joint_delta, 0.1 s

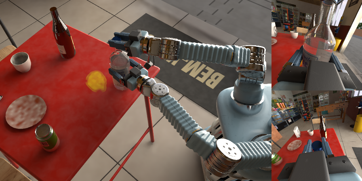R joints -70 54 -87 65 -16 35 50, 687 -131 266, 86 -48 -17, -48 -88 1, 34. L joints 12 54 64 86 25 -13 -85, 684 -132 118, 67 -74 0, -74 -67 0, 81. Torso joints 237. Camera 608 663 1000, 1 -60 -80, -100 5 -5

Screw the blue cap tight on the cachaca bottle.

R595586479316515714565466 L495495493499506498501490
